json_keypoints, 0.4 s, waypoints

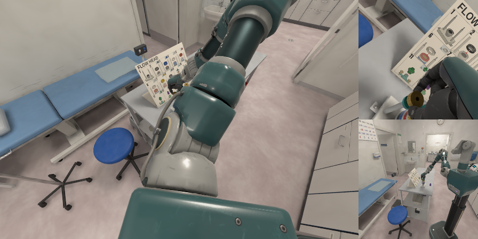R 146 -592 1026, 1 1 -100, 90 -44 1, 9, tips 12 30 124, 16 64 125, 7 45 63, -10 43 56, -22 42 51. Base. Head -83 55. Camera 58 -77 1514, 7 -56 -82, -99 -12 0
{"arm": {"points": [145.0, -593.1, 1145.8, 133.0, -585.9, 1025.8, 159.3, -598.6, 1025.9], "thumb": [12.0, 30.3, 123.6], "index": [16.3, 63.6, 125.2], "middle": [6.7, 45.4, 62.8], "ring": [-10.2, 43.3, 55.8], "little": [-21.9, 42.1, 51.2]}, "base": [0.0, 0.0, 0.000], "head": [-1.450, 0.962]}

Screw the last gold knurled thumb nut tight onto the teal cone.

{"arm": {"points": [144.8, -594.8, 1147.0, 136.9, -589.8, 1027.0, 154.8, -598.6, 1027.1], "thumb": [11.9, 29.1, 123.7], "index": [16.7, 63.6, 125.1], "middle": [6.7, 45.5, 62.8], "ring": [-10.3, 43.6, 55.6], "little": [-21.1, 41.2, 51.8]}, "base": [0.1, -0.1, 0.000]}
